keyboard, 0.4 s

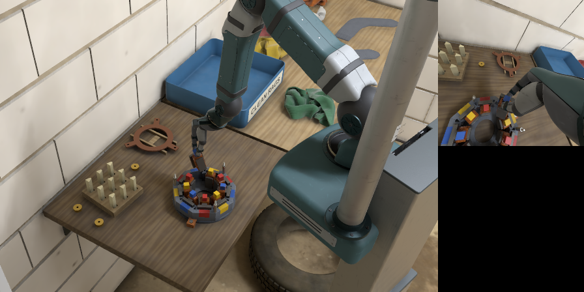R -17 1061 1108, -14 95 -28, -37 21 90, 3, tips 15 33 124, 16 59 126, 6 45 63. Base. Camera 1214, 3 68 73, 100 -5 0

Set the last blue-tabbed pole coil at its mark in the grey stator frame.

> f14 w1 x3
